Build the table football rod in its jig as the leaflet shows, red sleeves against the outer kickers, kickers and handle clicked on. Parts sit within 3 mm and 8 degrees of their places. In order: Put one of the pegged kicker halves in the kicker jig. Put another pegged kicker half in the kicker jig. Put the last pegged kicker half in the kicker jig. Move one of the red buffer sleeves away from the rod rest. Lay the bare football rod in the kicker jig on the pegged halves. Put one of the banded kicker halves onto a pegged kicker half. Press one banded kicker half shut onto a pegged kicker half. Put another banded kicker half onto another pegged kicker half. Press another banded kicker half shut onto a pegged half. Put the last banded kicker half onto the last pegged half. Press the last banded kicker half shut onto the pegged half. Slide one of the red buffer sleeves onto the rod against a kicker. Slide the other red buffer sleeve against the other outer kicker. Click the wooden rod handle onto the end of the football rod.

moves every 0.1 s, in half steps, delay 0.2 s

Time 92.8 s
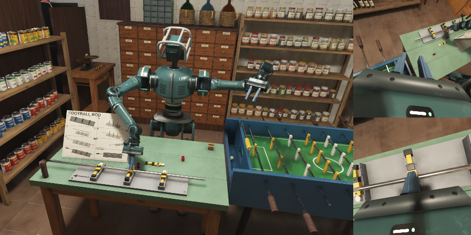C526 R448715525494584446401501512000e407636605 L610620559456574449424500565032e636625646

R500506503
hold
hold
hold
R501492499505502497500
R504478496510506495540
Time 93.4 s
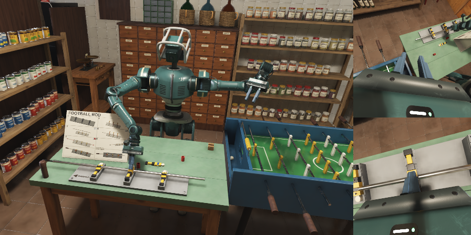C526 R448715525494584446401500512000e407635605 L609619558456574449424500565032e635625645

R511464491519516490540
R524462491527526484540
R537470498532540482538
R546480508532550485500
R554490524525558490500
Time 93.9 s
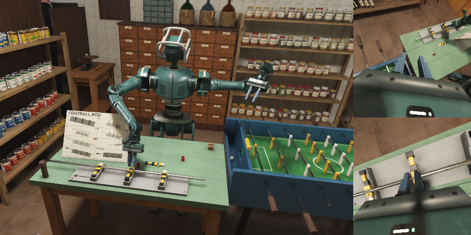C526 R451709523494591459403505524017e411632602 L609619558456574449424500565032e635625645

R556500533518562495500
R559508542514566499500
R561514549509564505500
R562520557503564508500
R562522563502566510500
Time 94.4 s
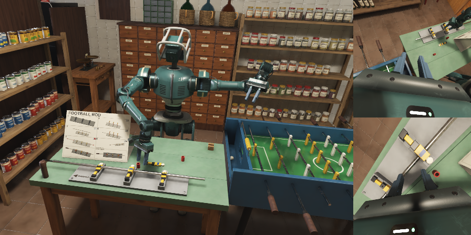C526 R465707530487598485431502572046e428633596 L609620558456574449424500565032e635625645

R561528567499564513500e559508493
R561534570498564514500
R554536566497558513500
R543538557495550512500
R529536539496534507500
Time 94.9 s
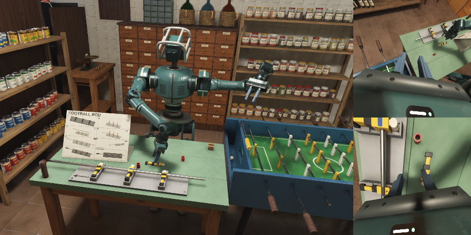C526 R482713547471596498484497599046e443635595 L609619558456574449424500565032e636625646

R516530522497518503500
R503516508499508501500
hold
R500500500
hold
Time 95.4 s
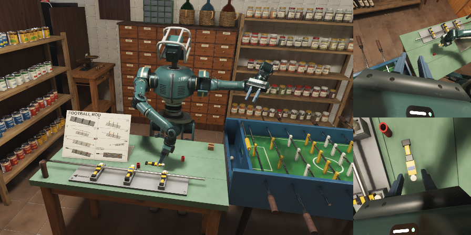C526 R488721557466594504512500599046e450641595 L609620558456574449424500565032e636625646

R500502500
R499508499
R497518497
R497528497
R496534499
R497530500
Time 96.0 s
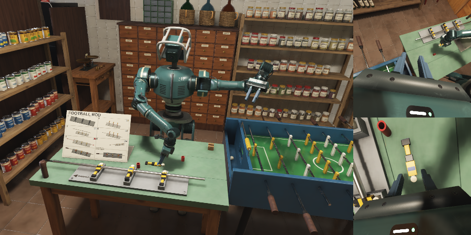C526 R488724557466594504512500599046e451642596 L609620558456574449424500565032e636625646

R497522500
hold
hold
R501500499
R501500499500500500460
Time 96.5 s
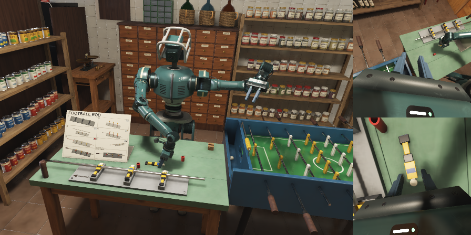C526 R487730557466594504512500599046e452646597 L609620558456574449424500565032e636625646

R500500500500500500460
R500500500500500500460
R500500500500500500466
hold
hold
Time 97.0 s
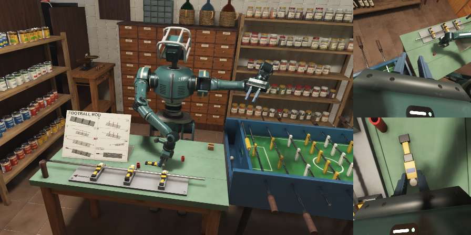C526 R488730556466594504512500599026e452646597 L609620558456574449424500565032e636625646

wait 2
R501484496500496500500
R505468488500490500500
R510450471501472499500
R513440455501454499500
R513438442500442500500
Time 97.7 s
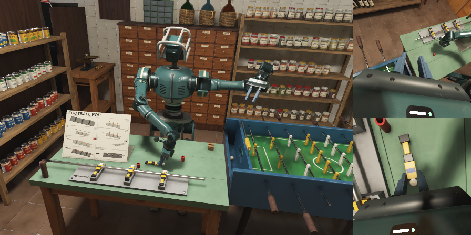C526 R488726555466594503508500600025e452644596 L609620558456574449424500565032e636625646

R515446438499434501500
R512458441499432501500
R509466444497430500500
R508474446497430500500
R508484451497430500500
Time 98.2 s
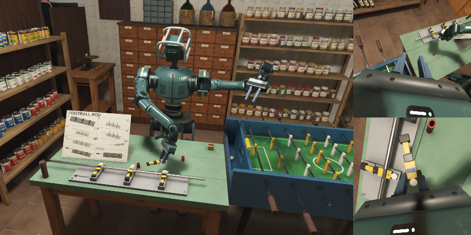C526 R492712541469594485456500590025e454636595 L609620558456574449424500565032e636625646

R510494455499430501500
R510502458499432501500
R508514467500438500500
R507522474500444500500
R507526483501458501500
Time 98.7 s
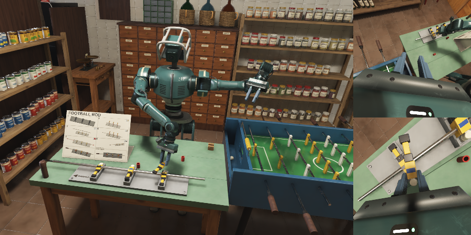C526 R494709528485593468410500544025e450634595 L609620558456574449424500565032e636625646

R506522490501476501500
R505514497500488500500
hold
hold
hold
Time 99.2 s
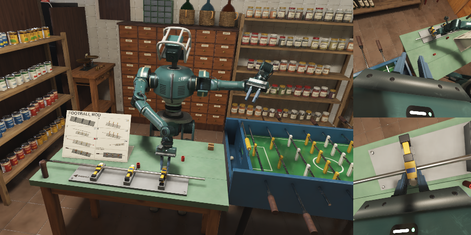C526 R496714524496594465401500512025e450638595 L609620558456574449424500565032e636625646

R500506500
R500514500
R500516500
R500510500
R500506503
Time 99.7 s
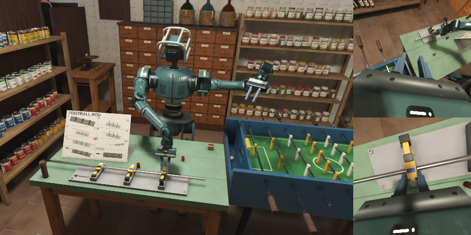C526 R496716524496594465401500512025e450639595 L609620558456574449424500565032e636625646

R502504504
R500502497
R498502493501498499500
R499502499
R500502506
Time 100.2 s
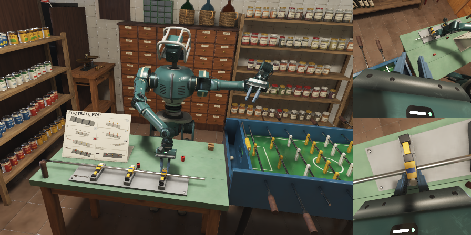C526 R496717524496594465401500512025e451640595 L609620558456574449424500565032e636625646

hold
R501502499
hold
R501502499
hold
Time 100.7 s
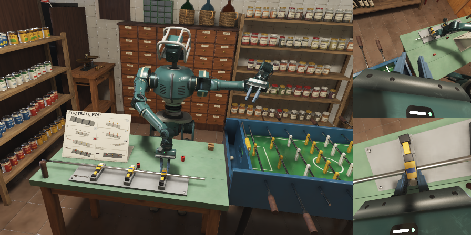C526 R496718524497594466401501511025e450641595 L609620558456574449424500565032e636625646

hold
R500502500500500500510
R500502500500500500509
hold
hold
hold
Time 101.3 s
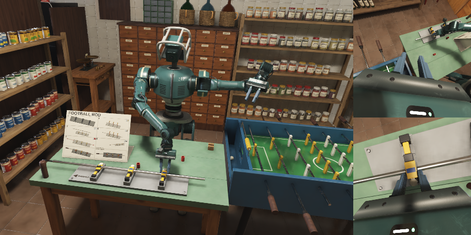C526 R496718524497594466401501511035e451641596 L609620558456574449424500565032e636625646

hold
R499492499
R500482497
R499476489500502500500
R497478479
R497488476
R497496479503500500500
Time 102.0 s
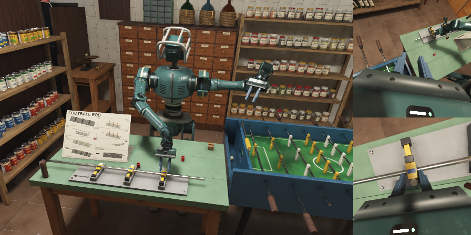C526 R496715522496594466401501512034e451640595 L609620558456574449424500565032e636625646

hold
hold
hold
R499500499500500500466
hold
